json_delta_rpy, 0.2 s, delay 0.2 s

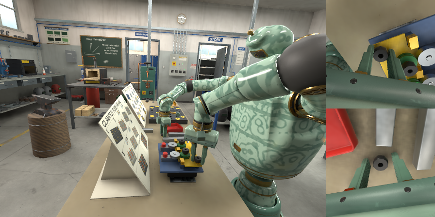R 499 -230 856, 0 0 -100, -25 97 0, 43. L 403 149 935, 0 1 -100, 82 -57 -1, 26. Base. Camera 590 623 1264, -9 -96 -27, -100 8 5

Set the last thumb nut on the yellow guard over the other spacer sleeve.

{"right": {"position": {"x": 0.0, "y": 0.0, "z": 0.5}, "grip": 0.02}, "left": {"grip": 0.00}}
